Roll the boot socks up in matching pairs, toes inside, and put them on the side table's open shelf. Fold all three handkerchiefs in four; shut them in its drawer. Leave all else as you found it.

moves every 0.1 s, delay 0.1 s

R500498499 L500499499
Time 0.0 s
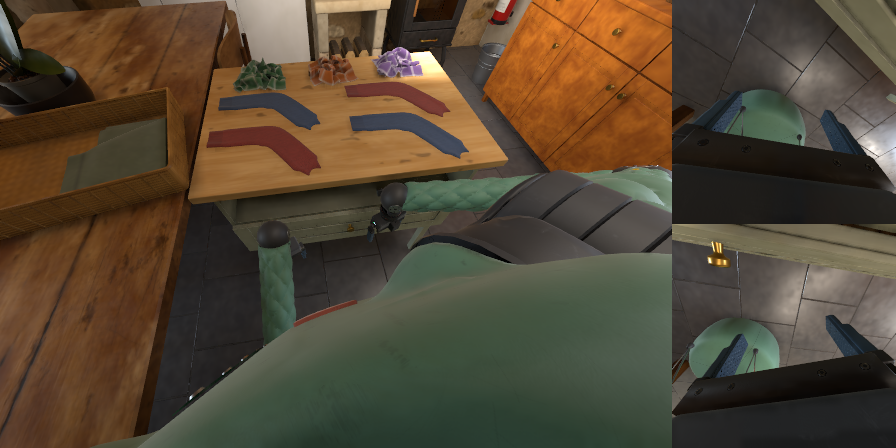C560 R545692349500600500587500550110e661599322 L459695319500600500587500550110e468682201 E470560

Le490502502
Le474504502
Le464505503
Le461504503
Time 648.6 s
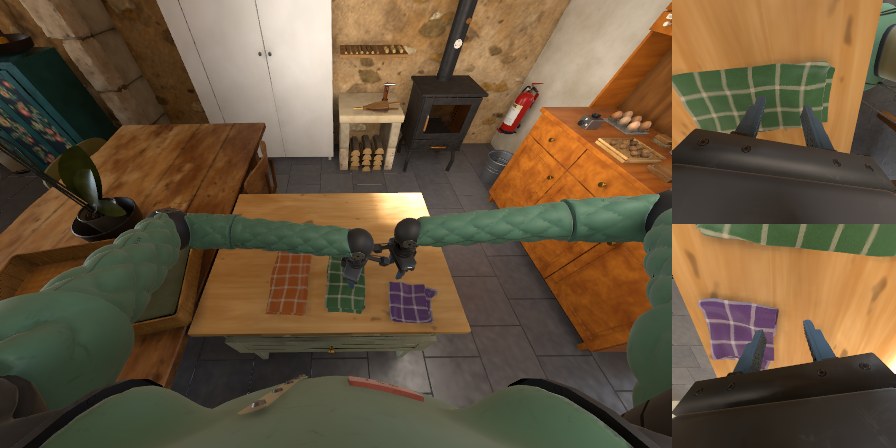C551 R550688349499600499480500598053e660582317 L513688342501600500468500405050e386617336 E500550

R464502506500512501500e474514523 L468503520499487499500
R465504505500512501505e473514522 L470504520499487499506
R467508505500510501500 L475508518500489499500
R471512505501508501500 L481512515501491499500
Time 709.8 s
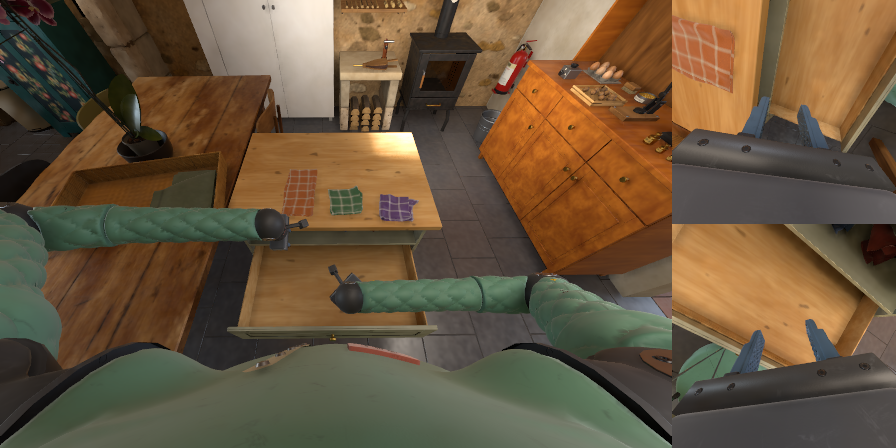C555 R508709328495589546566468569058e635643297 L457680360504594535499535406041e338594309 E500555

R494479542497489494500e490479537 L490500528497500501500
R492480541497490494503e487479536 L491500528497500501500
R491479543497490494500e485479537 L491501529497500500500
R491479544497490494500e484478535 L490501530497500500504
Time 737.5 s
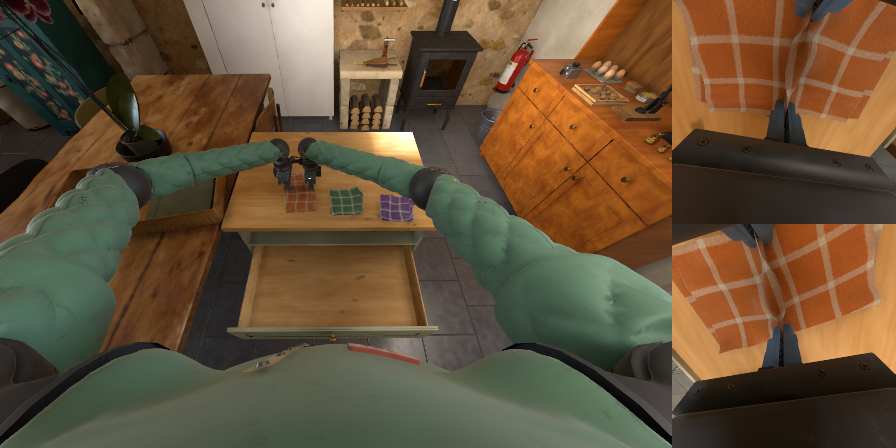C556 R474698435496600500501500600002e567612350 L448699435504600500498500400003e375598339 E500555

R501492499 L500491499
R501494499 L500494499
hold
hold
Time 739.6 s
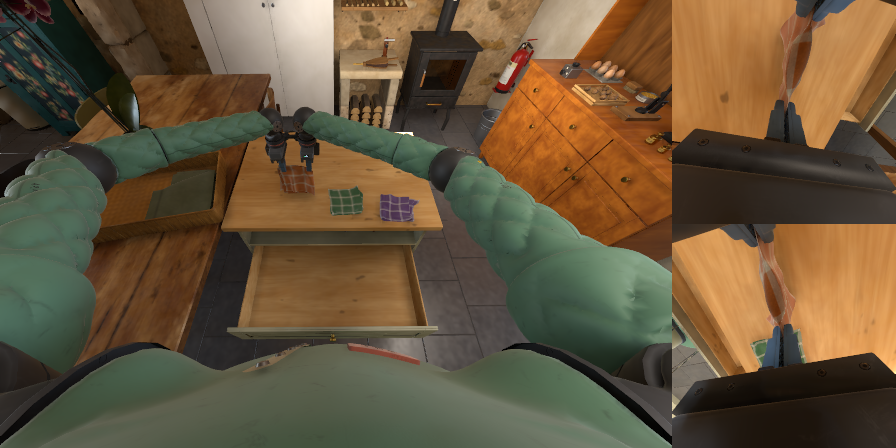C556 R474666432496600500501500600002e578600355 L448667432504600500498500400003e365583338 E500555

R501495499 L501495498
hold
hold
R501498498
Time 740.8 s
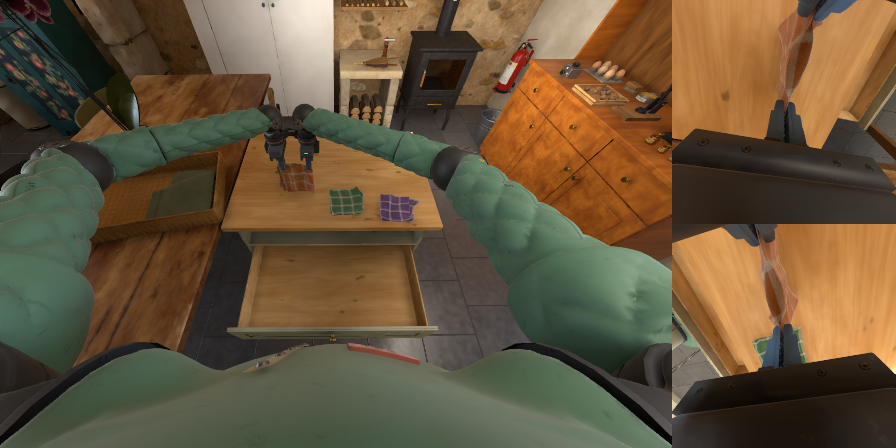C556 R474665431496600500501500600002e579599355 L448666432504600500498500400003e364583337 E500555

hold
R501498499
R501498497 L501498496
R502498493 L501499492e505500504
R502499485e500502499 L502499485501500501500e500501500
R502499477501501500500 L502498478e496503496
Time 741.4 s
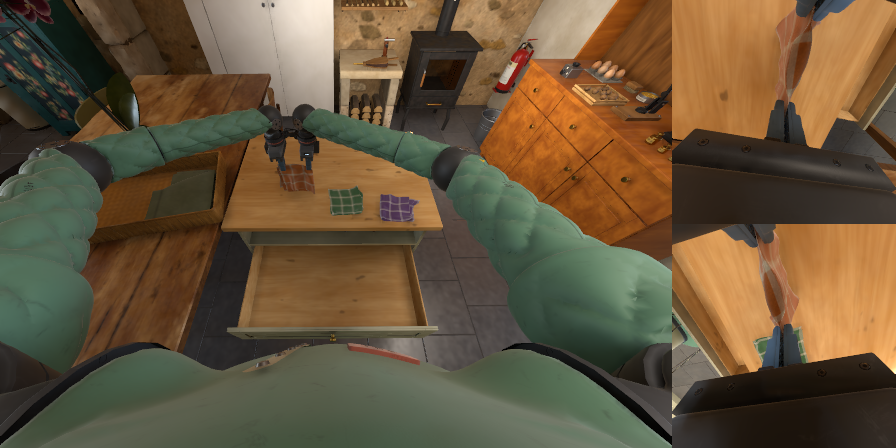C556 R475665429496600500501500600002e581600354 L448666429504600500498500400003e363582336 E500555

R503498469 L503498469501499500500e491504492
R504499462501500500500 L503498462501499500500
R503499459501500500500 L504499459502500500500
R503499458501500500500 L504500458
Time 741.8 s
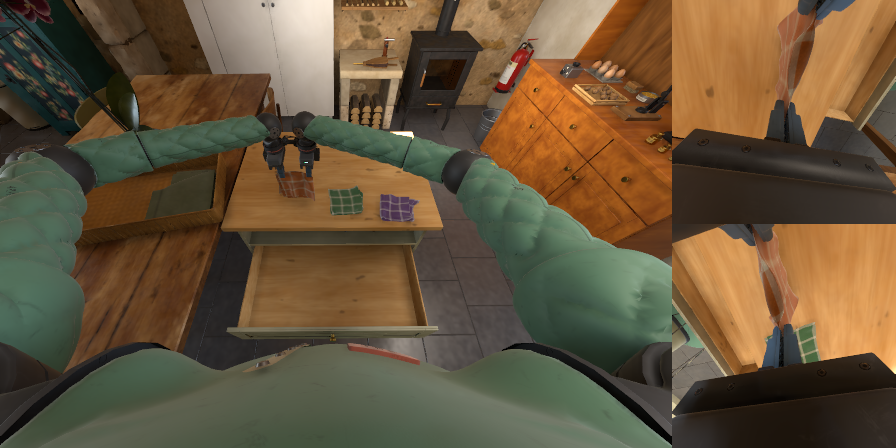C556 R475665416496600502502498600002e589602352 L449666416503600502499502400003e355582330 E500555

R503500459501500500500 L504500459501500500500
R503501460501500500500e510507494 L504500460501500500500e489502489
R503502460501500500500 L504502460501500500500e490502489
R504503461501500500500 L504503461501500500500e491504489
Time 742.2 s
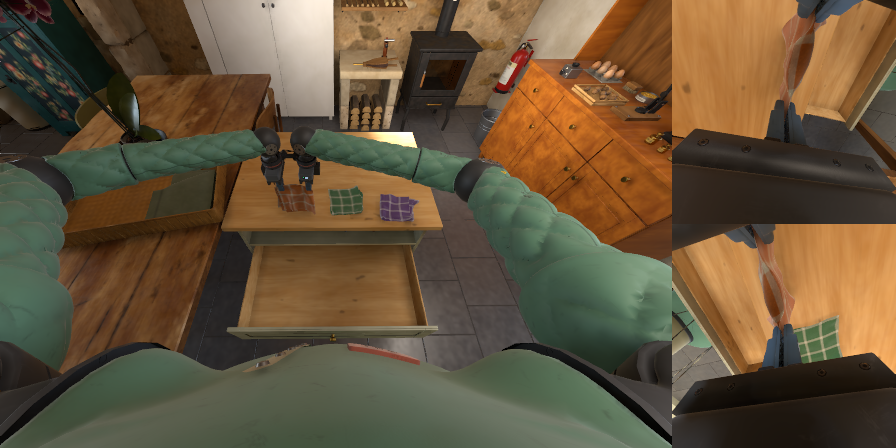C556 R476665399497600505502495600002e597605349 L450667399503600505499505400003e347582324 E500555

R504506460501500500500 L504506460501500500500e492506489
R505507462501500500500 L505508461502500500500
R506510461501500500500 L506510461
R506512461502500500500 L507511461501500500500
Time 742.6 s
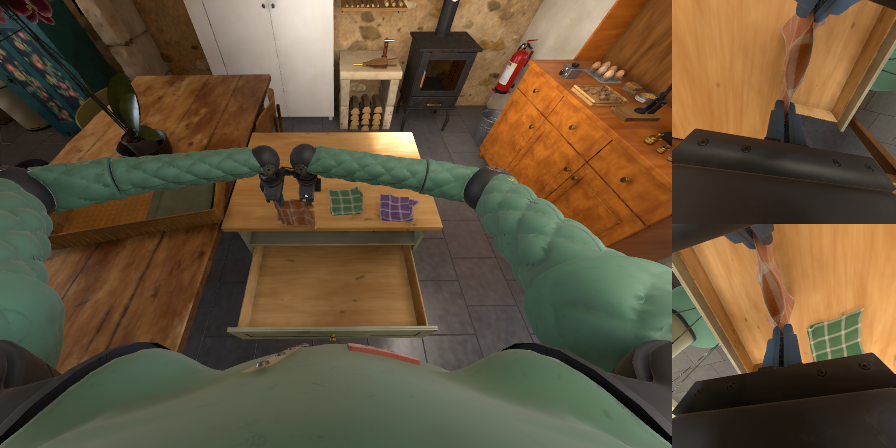C556 R478669383496600507502493600002e602610345 L452670383503600507499507400003e343585318 E500555

R506514463502500500500 L507513464502500500500
R506516466502500500500 L506516466
R505519472502500500500 L505520472502500500500
R504524477502500500500 L504524478502500500500e502512497
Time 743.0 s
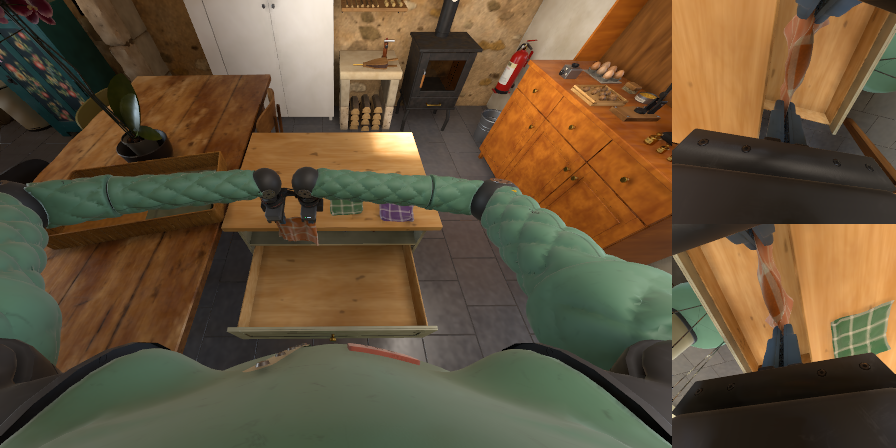C556 R480676368496599510502490599002e606616340 L454677368503599510500510400003e340590314 E500555

R504529484502500500500 L503529483502501500500
R504533490502500500500 L503533490502501500500
R503536494503500500500e497513492 L503536494503500500500
R502538496503500500500e496513493 L503538496503500500500
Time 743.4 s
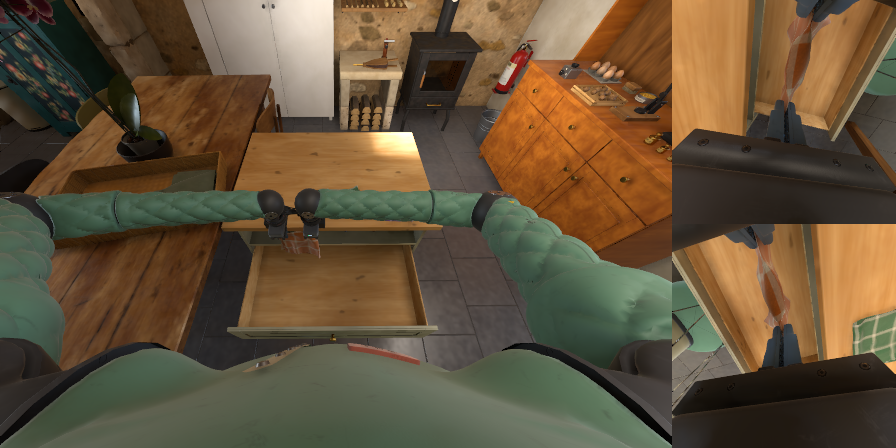C556 R481687362497599512502488599002e607621337 L455689363504599513499513401003e341594313 E500555

R502538498503500500500 L501538498503500501500
R502539500503500500500 L502538500503500500500
R502537502504500500500 L502537503504500500500e512518502
R502538504504500501500 L501539504504500500500
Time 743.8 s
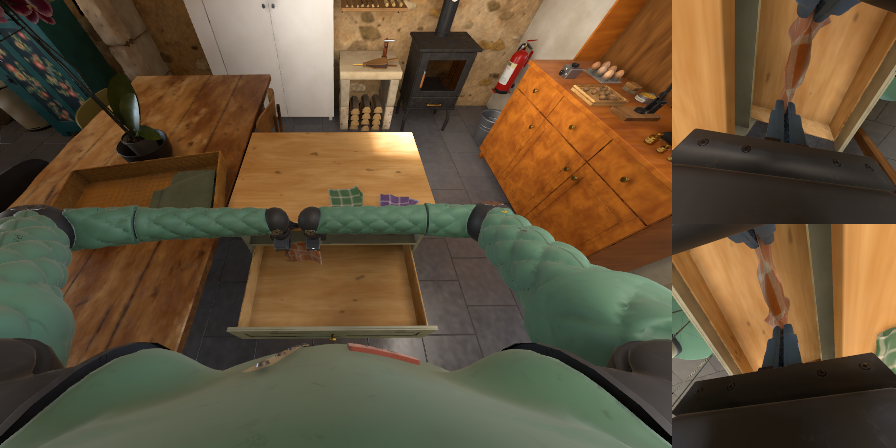C556 R481707362497599517502483599002e605629332 L455708363503598517499517401003e346605312 E500555

R501538505504500501500 L501538505504500500500
R501537507504500500500 L500537507504500500500
R500537508505500500500 L500537508504500500500
R501537508505500500500e487512495 L501537508504500500500e516520503
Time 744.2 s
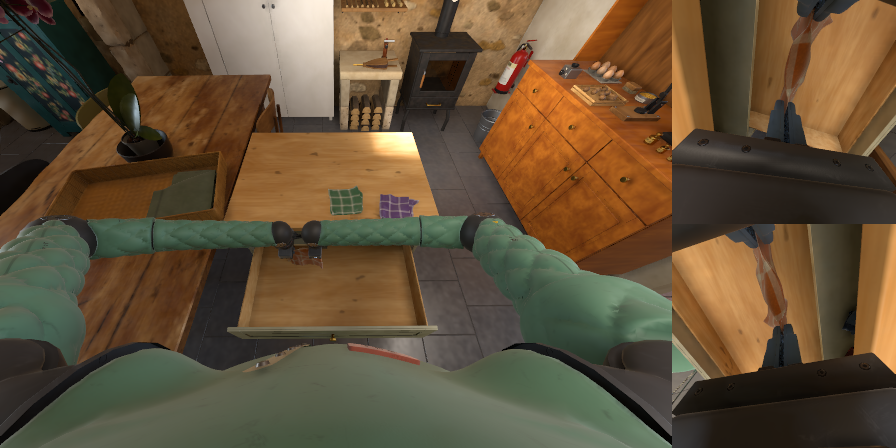C556 R481724365497597522502478597002e601636328 L455725366503597522499523403003e351614311 E500555

R502538508504500500500e486511495 L501537508504500500500e517519503
R501538509504500500500e485513494 L501537509504500500500e519520502
R500537509e483513493 L500537509504500500500e519520502
R501537509502500501500e482514493 L500537510503500500500
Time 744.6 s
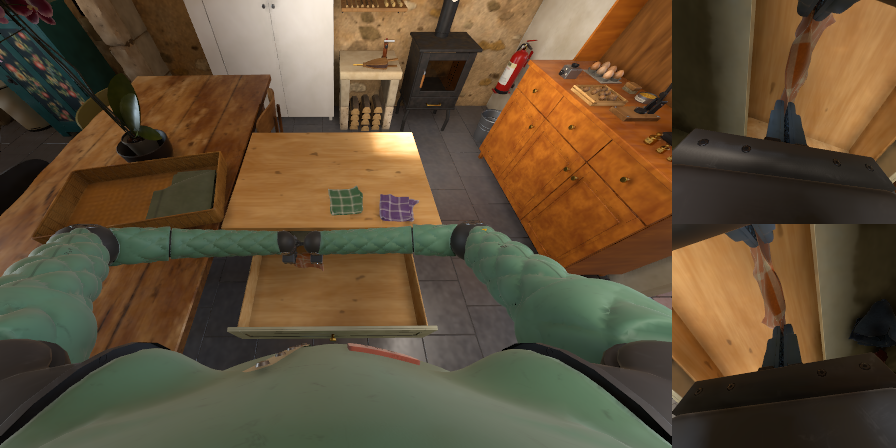C556 R482739369497596527502473596002e597639326 L455740369504596527499527404003e356620311 E500555

R501536510502499501500e482513494 L500536510
R501538511502499500500e479513494 L501537511502500500500
R501535510502500500500e477512494 L500535510
R500529509e478510495 L500529509
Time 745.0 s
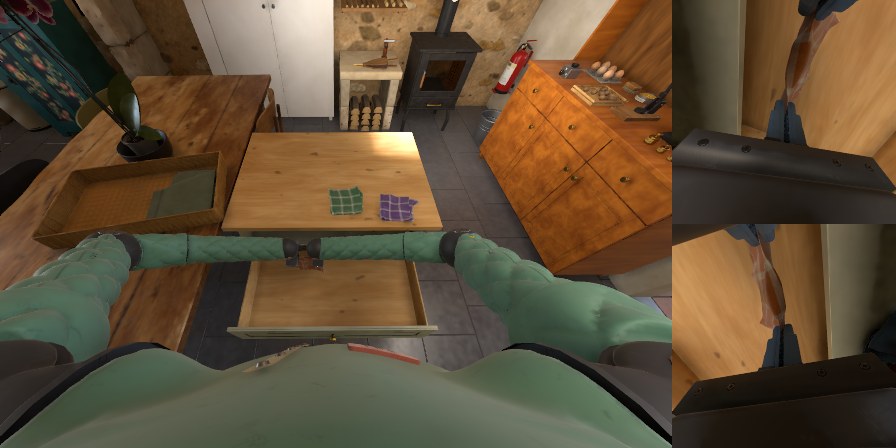C556 R482756373497596529501471596002e590645323 L455757374504595530499530405003e364628312 E500555

R501523507 L500523507
R500514504 L500515503
R501507501 L501507501
hold
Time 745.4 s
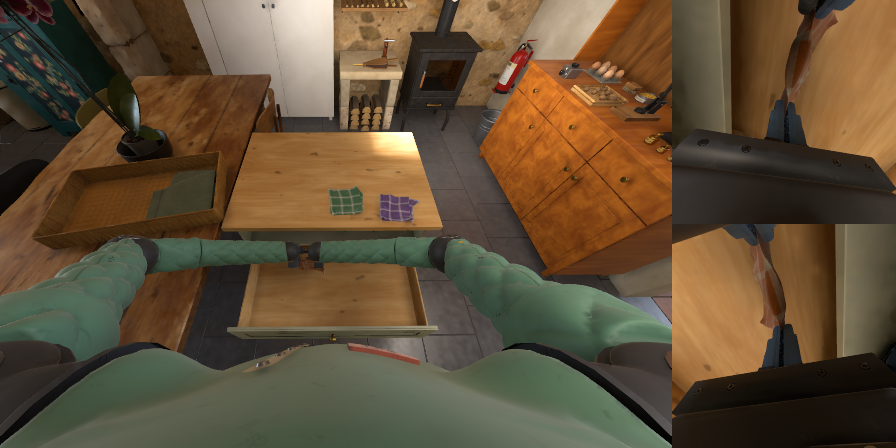C556 R482767377497595530501470595002e584649321 L455769377504595530499530405003e371633312 E500555

L500498500501500501500
hold
hold
hold
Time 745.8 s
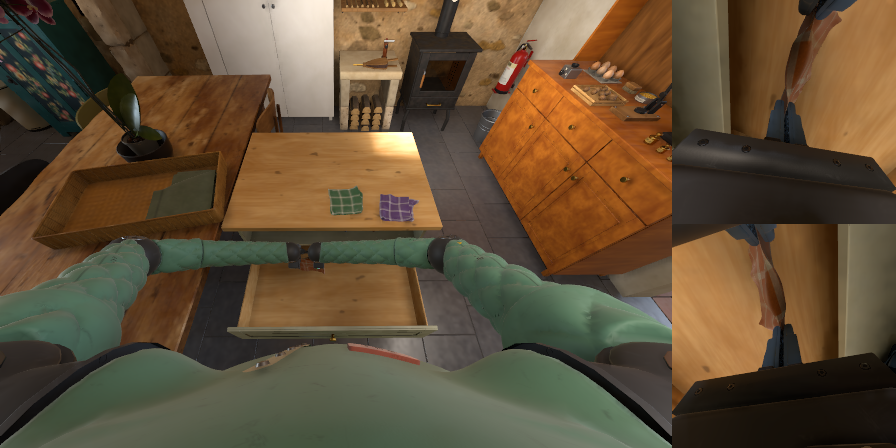C556 R482767377497595530501470595002e584649321 L455769378503595531499531405003e371634312 E500555

hold
R500499500
R500499501
hold
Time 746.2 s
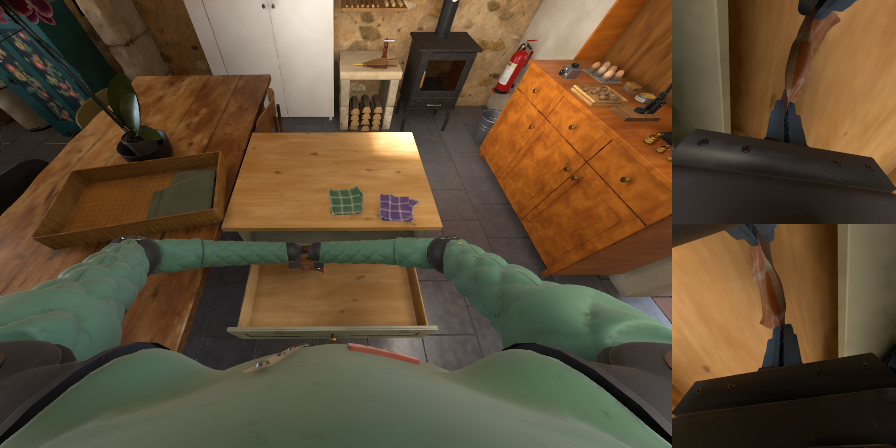C556 R482767377497595530501470595002e584649321 L455769378503595531499531405003e371634312 E500555

R501498499501500500500
hold
hold
hold
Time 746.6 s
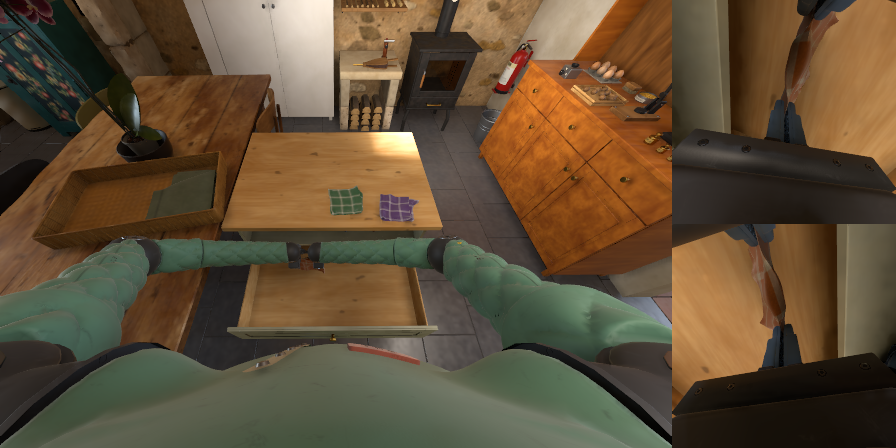C556 R482767377497595531501469595002e584649321 L455769378503595531499531405003e371634312 E500555

hold
hold
hold
hold
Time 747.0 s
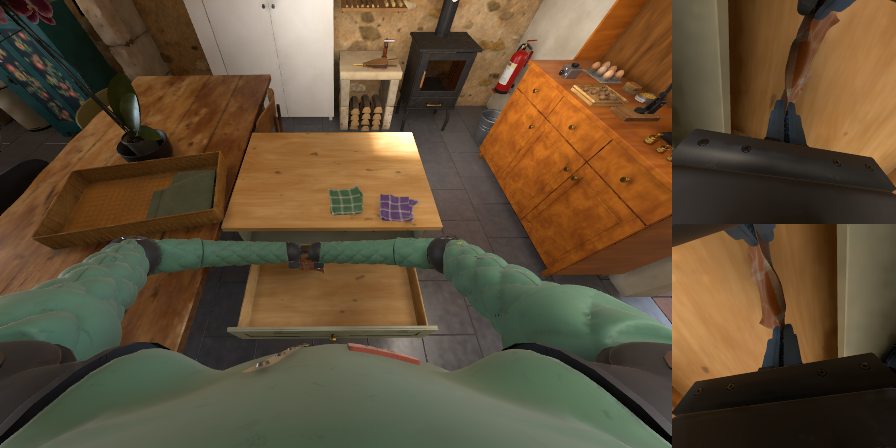C556 R482767377497595531501469595002e584649321 L455769378503595531499531405003e371634312 E500555

hold
R500501499 L501501499
R501504498 L501504498
R501508497 L501508496
R501511495 L501511494500500499500
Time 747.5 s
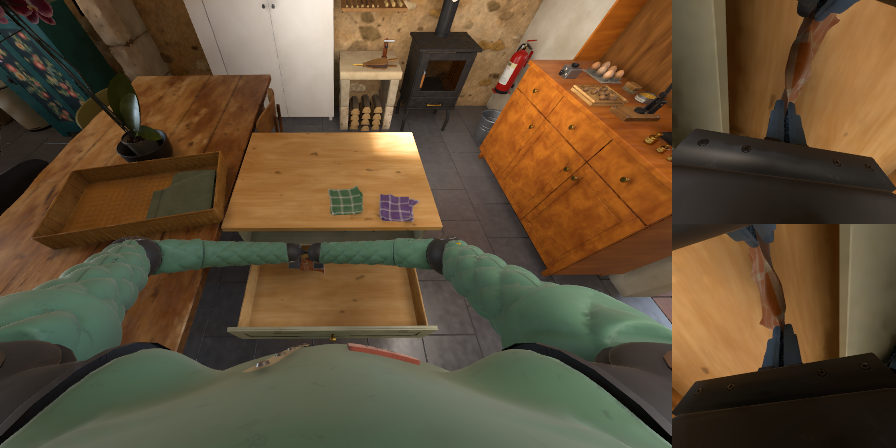C556 R482769377497595531501469595002e583649321 L455770378503595531499531405003e372634312 E500555

R500514490501500500500 L501514490
R501515487 L501515487501500500500
R501515484501500500500 L501515485502500500500
R501514484502500500500 L501514484
